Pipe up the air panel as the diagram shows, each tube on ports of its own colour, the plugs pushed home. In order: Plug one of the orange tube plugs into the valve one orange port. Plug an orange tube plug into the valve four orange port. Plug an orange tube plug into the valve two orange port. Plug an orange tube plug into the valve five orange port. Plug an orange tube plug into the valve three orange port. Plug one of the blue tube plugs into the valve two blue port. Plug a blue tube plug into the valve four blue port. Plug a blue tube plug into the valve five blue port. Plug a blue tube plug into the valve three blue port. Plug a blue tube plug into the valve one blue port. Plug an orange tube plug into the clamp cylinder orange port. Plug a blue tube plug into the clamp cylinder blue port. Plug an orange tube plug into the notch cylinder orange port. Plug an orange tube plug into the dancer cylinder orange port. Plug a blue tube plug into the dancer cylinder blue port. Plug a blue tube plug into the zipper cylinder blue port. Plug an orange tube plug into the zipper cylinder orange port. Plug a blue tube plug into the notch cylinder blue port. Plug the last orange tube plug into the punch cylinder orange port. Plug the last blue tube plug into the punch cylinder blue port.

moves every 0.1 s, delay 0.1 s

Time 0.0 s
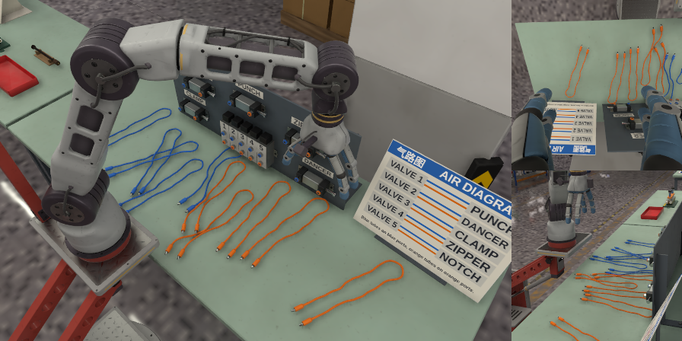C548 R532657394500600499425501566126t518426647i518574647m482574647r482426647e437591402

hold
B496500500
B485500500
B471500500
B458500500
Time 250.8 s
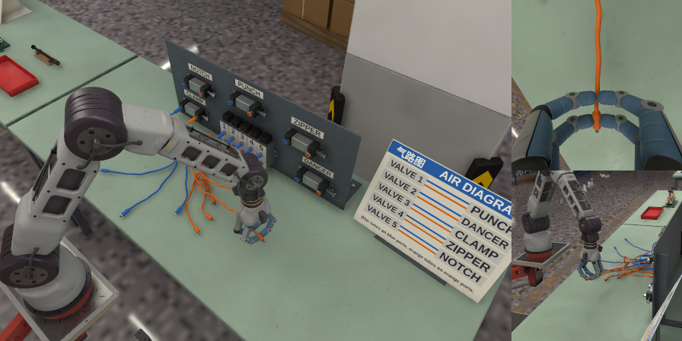C548 R498742408505600493579500562000t519493630i518509631m482510631r482489631e423621395

R506479467499495499500
R492479486500491499500
R477479505500488500500
R464479521499485500500
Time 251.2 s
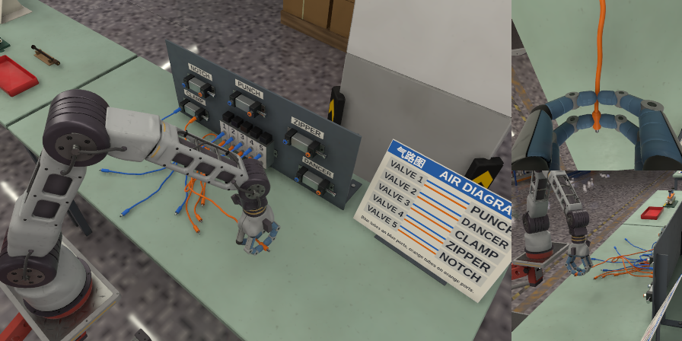C548 R497732398507600494572500569000t519493630i518509631m482510631r482489631e419617387

R457479529499482500500
R454480533500481501500
R454480533500481501500
R454480533500481501500
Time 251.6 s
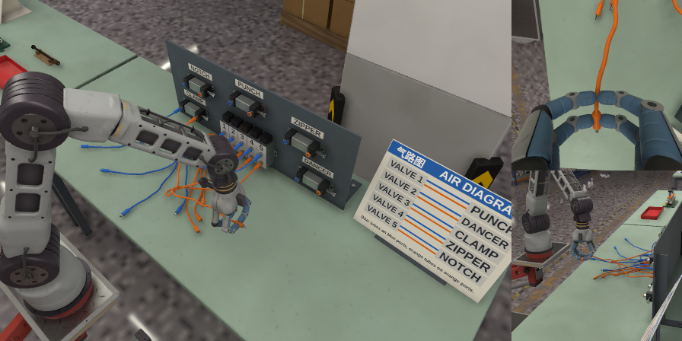C548 R479723410508600495551500586000t519493630i518509631m482510631r482489631e402608389

R454480533501481501500
R454480533501481501500
R454479533500481501500
R454480533500481501500
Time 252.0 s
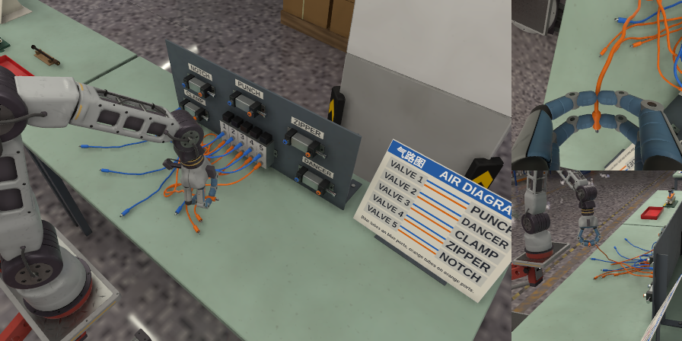C548 R459714425509600497525500597000t519493630i518509631m482510631r482489631e385602389

R455481534500482501500
R460485538500482501500
R467489544501482502500
R476496551501483502500
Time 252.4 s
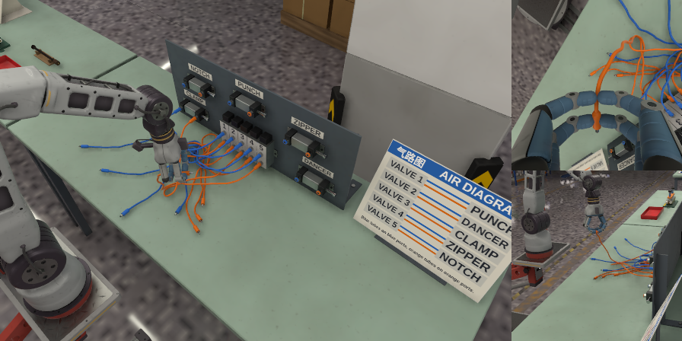C548 R440706443510600500494501600000t519493630i518509631m482510631r482489631e372600387

R484502557500484501500
R489506562500484501500
R491506564501484501500
R493507564501484501500
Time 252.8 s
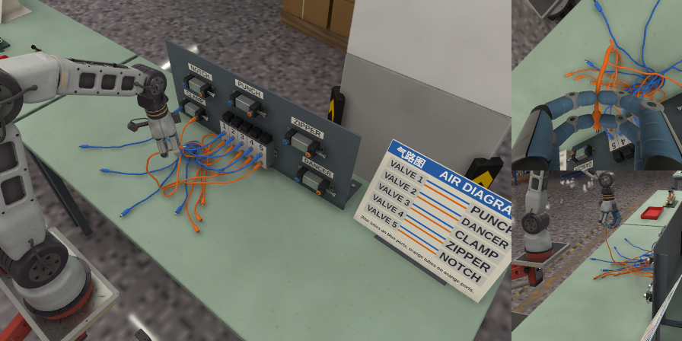C548 R434708470508600501470501595000t519493630i518509631m482511631r482489631e379603401

R493508564501484500500
R493508564501484500500
R493507563501484501500
R495507561501483501500
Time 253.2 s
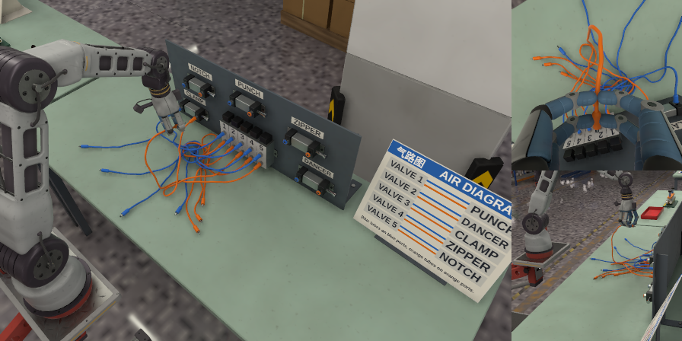C548 R432711497507600503448501585000t519493630i518509631m482511631r482489631e385611419

R497506557501483500500
R503505550501484500500
R508506543501486500500
R512508534501490500500
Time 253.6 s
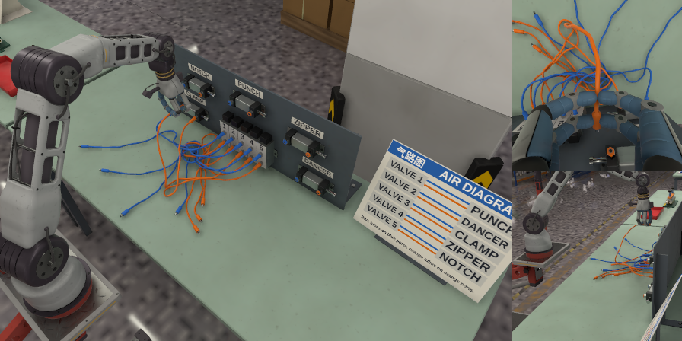C548 R433713520506600505429501570000t519493630i518509631m482511631r482489631e390622436

R513508526501494500500
R512506516
R508504510
R505501505
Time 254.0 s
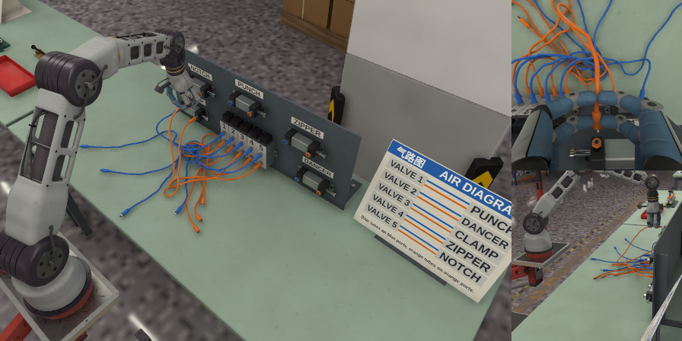C548 R437716528506600506425501566000t519493630i518509631m482511631r482489631e393628442

hold
hold
R500500500
hold
Ri500477482
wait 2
R501500501
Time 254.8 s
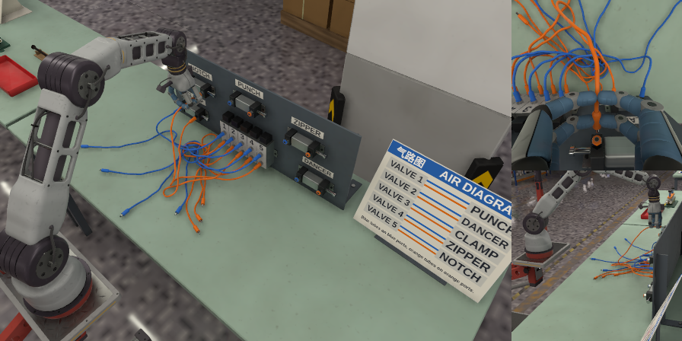C548 R438716529506600506425500566000t519493630i518509631m482511631r482489631e394629443

R503500503499499501500
R506500505498499502500
R508499507498499502500
R507499507
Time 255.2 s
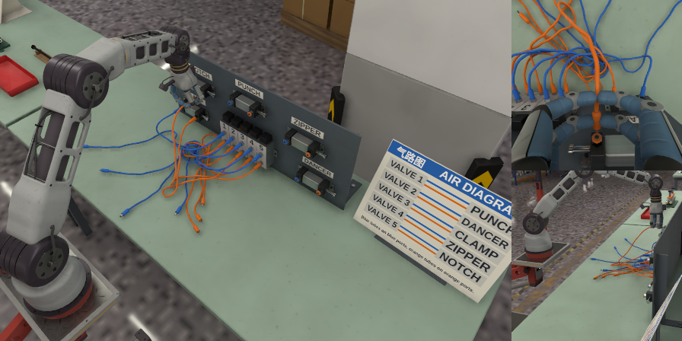C548 R440716530504600504425500566000t519493630i518509631m482511631r482489631e395631445

R506500507499500501500
R505500507
R505500507
R505499507r500526482
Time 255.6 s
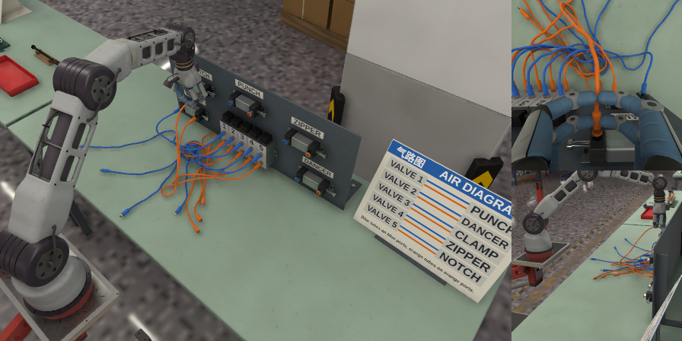C548 R443716533503600502424500565000t519493630i518509631m482510631r482489631e398637449

R506499507
R506500507
R504500506
hold
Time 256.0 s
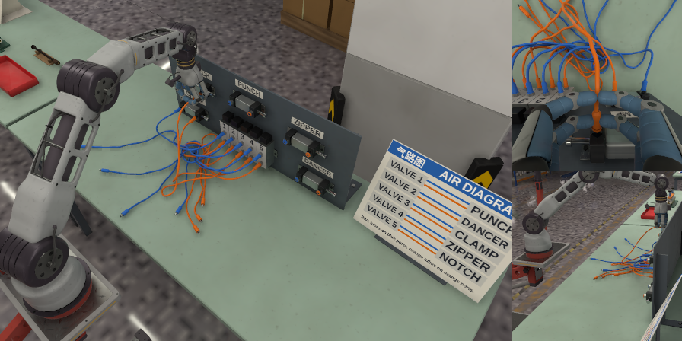C548 R444716534503600502424500565000t519493630i518509631m482510631r482489631e399638450

hold
R501500502
R499500500
R499500499
R499499499
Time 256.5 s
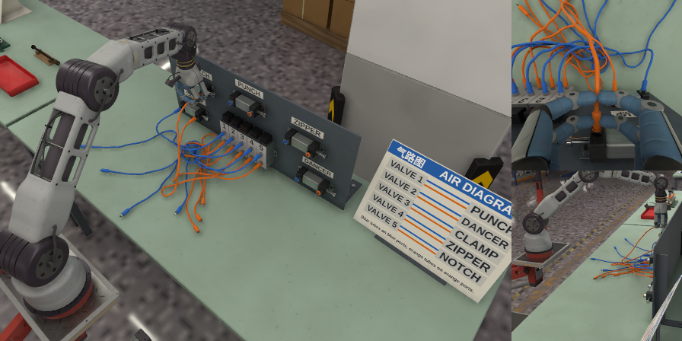C548 R444716534503600503424500565000t519493630i518509631m482510631r482489631e399637449

hold
R499500499
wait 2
Rt500512491i500479484m500477483r500524483
R499500500t500504496i500489492m500487491r500514491
Rt500495500i500502498m500500498r500501498
Rt499492501i500506499m500505499r500496499
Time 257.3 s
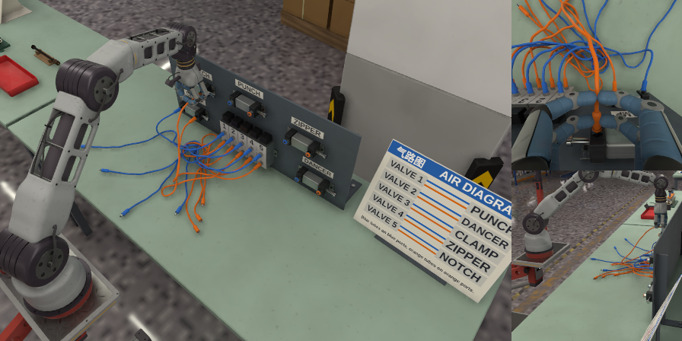C548 R444716534503600503424500565000t519493630i518509631m482510631r482489631e399637449

Rt499492502i500508500m500505500r500496500
Rt500495501i500506501m500505500r500496500
Rt500499500m500502500
Rr500499500
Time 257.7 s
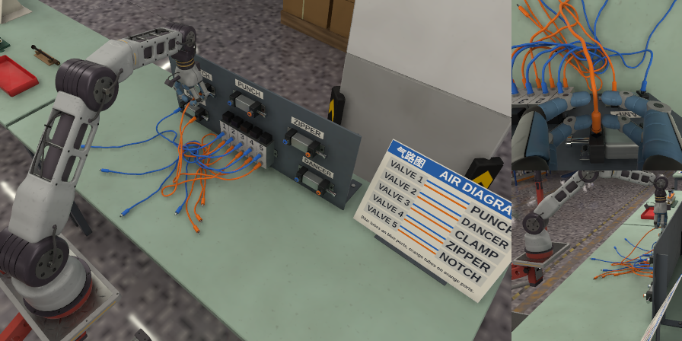C548 R443716534503600503424500565015t518484631i518515630m482516630r482484631e399637449

Rm500499500r500501500
hold
R500499500
R500498500
R499496498500501500500
R497492496500502500500
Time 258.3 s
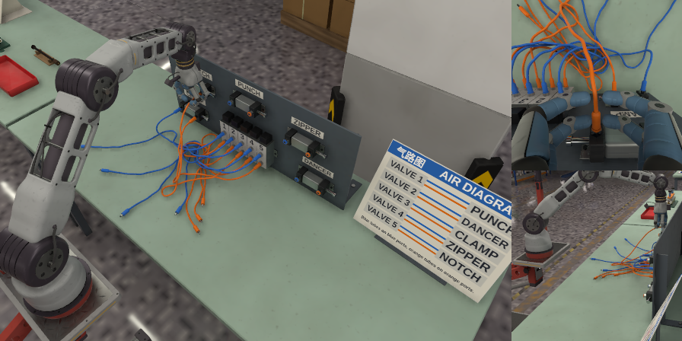C548 R443715534503600503424500565015t518485630i518515630m482515630r482485631e399637449

R492487490500505500500
R485484483500511500500
R481481474500518499500
R480481467500524499500
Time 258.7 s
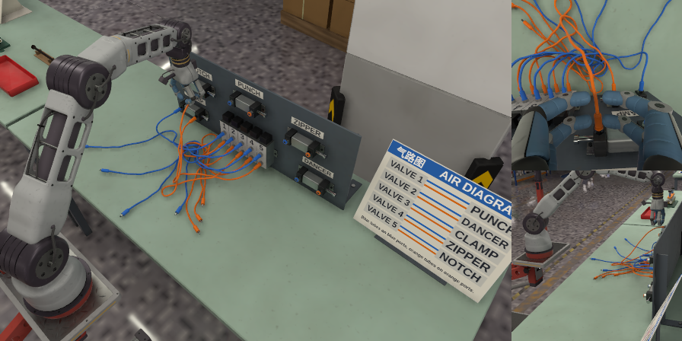C548 R438709528503600503433500575015t518485630i518515630m482515630r482485631e393628441

R487483459500531500500
R499489451500539500500
R512495445500546500500
R520498441499550499500
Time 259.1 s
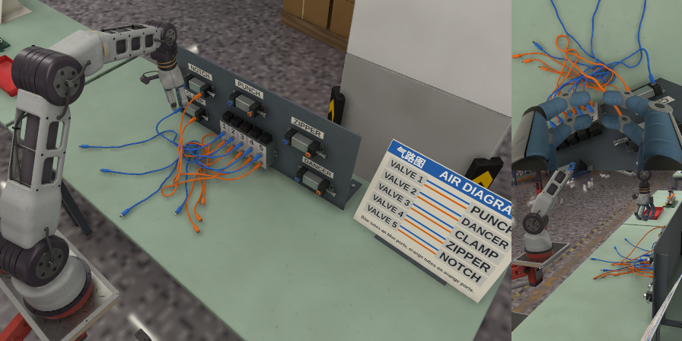C548 R435703509505600502479500598015t518485630i518515630m482515630r482485631e388615425

R524502441499552499500
R524507444499552499500
R521519451499551500500
R516534462499550499500
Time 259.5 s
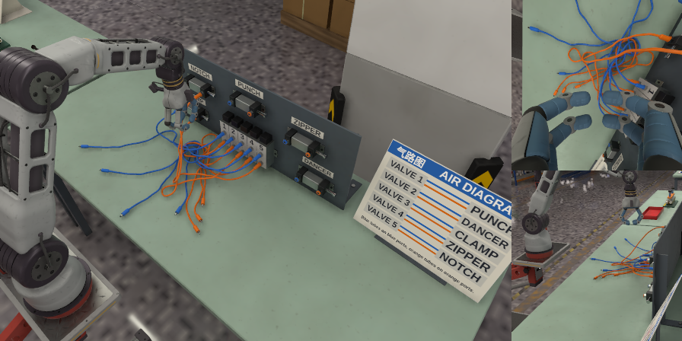C548 R444705486506600498546499589015t518485630i518515630m482515630r482485631e388610415

R512548472498548499500
R509557479498547500500
R508555484499542500500
R506546487499534499500
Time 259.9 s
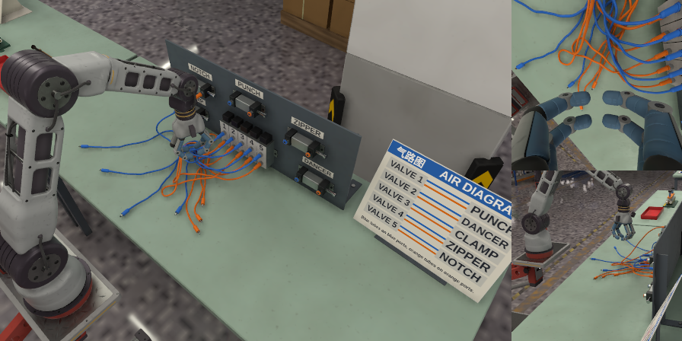C548 R450727471502600492596501527015t518485630i518515630m482515630r482485631e397614417

R504532491499524499500
R502518495500513499500
R501507498
R500501500500501500500
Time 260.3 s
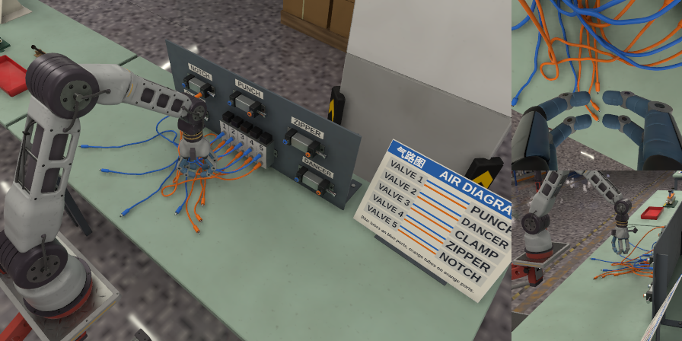C548 R451739468500600492600500498015t518485630i518515630m482515630r482485631e401617420

R500500500
hold
hold
R500505500501499501500
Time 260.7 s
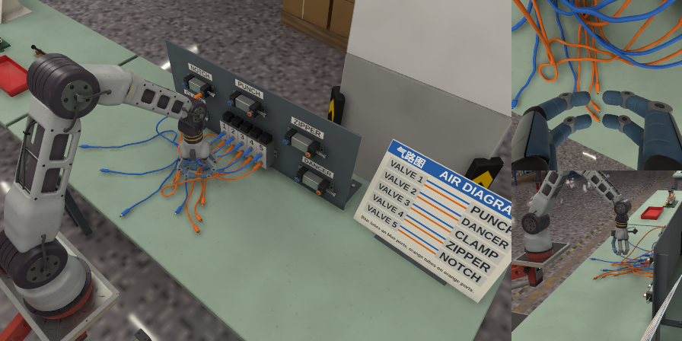C548 R451740468500600492600500497015t518485630i518515630m482515630r482485631e401617420

R500513499502499503500
R501530498504499506500
R501546498506497509500
R501553498505498508500
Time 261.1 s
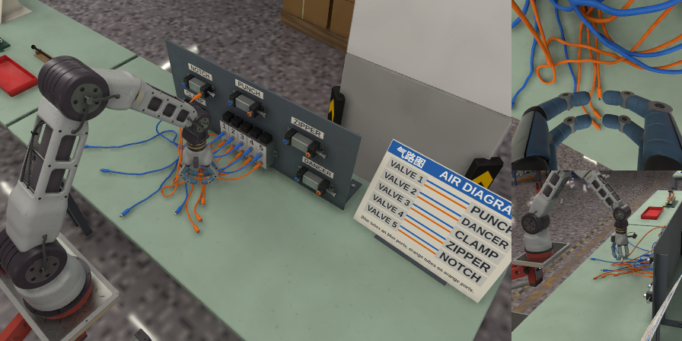C548 R451752467491600497600509500015t518485630i518515630m482515630r482485631e409623423

R501548499504499505500
R500536499
R500523499
R500511500500500500500
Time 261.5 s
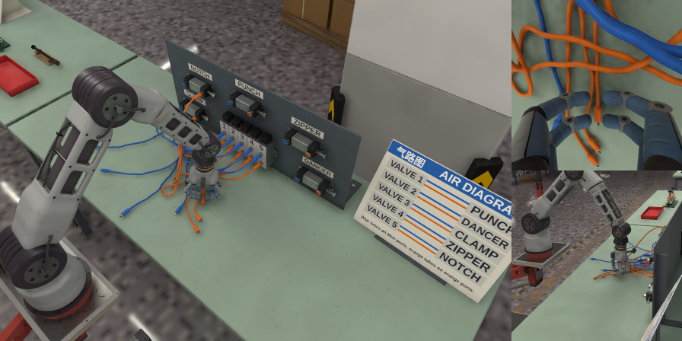C548 R451768467487599500599513501015t518485630i518515630m482515630r482485631e416630428

R501505500
R502502500500498500500
R504501500500496499500
R507501500499494498500
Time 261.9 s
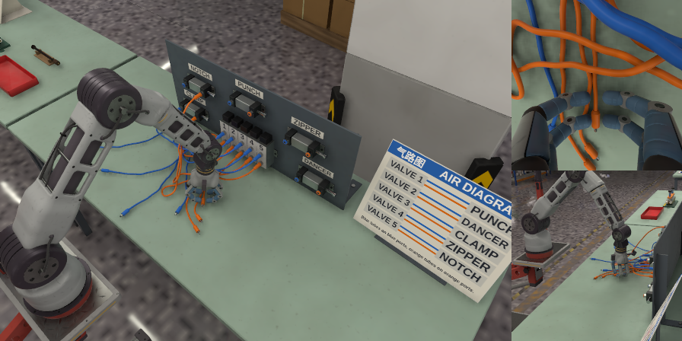C548 R452770467487599500599513504015t518485630i518515630m482515630r482485631e418632429

R509501500498492496500
R509501501497491494500
R508501501497491492500
R507501500497493492500
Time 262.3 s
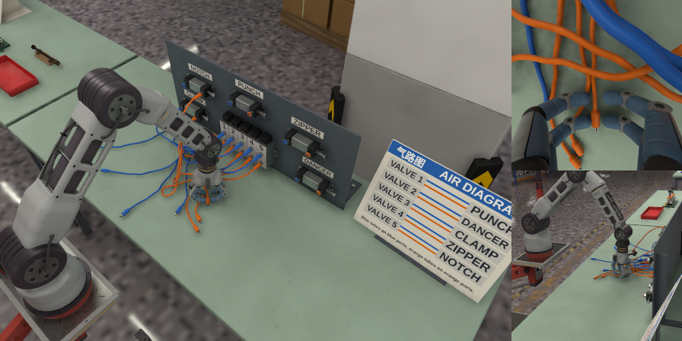C548 R456770467494600495599507515015t518485630i518515630m482515630r482485631e418633430

R505502499497495494500t500500501
R502504499498497496500t500500502
R499506499
hold
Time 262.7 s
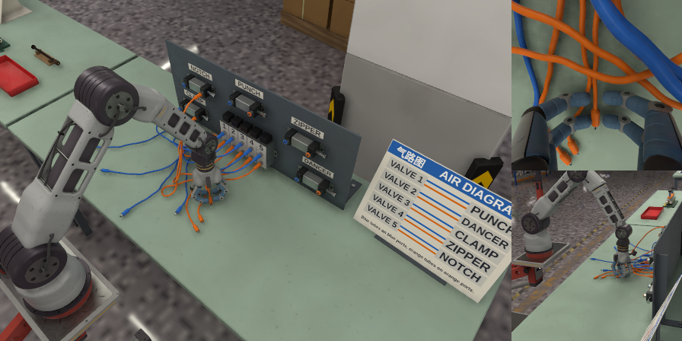C548 R457770467502600492598500521014t518486628i518515630m482515630r482485631e416633431

Rt500498504
hold
Rt500497505
hold
Rt500497506
Rt500496504i500499500m500499500r500502500
R500504499t500497503i500495500m500495500r500505500
R500504499t500497502
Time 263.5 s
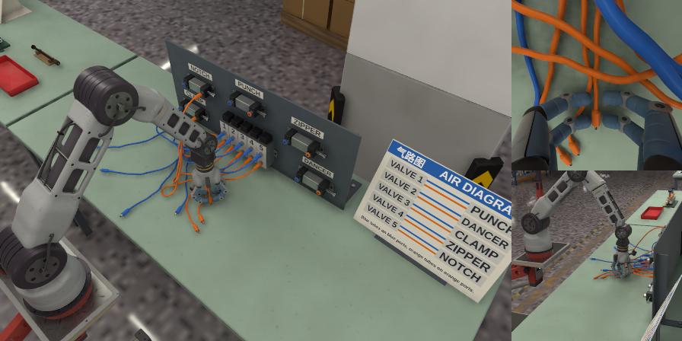C548 R457770467502600493598500521013t518486629i518515630m482515630r482486631e416632431

Ri500495500m500495500r500505500
Ri500495500m500500501r500501500
Ri500495501m500501500
Ri500495500r500500499
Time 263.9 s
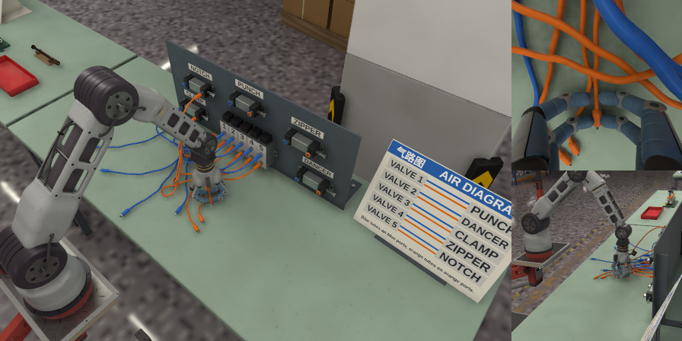C548 R457770467502600492598500521008t518486628i518510630m482512631r482488631e416632431

Ri500495500
Ri500494500
Rm500499500
Rt500499503i500498499r500501500
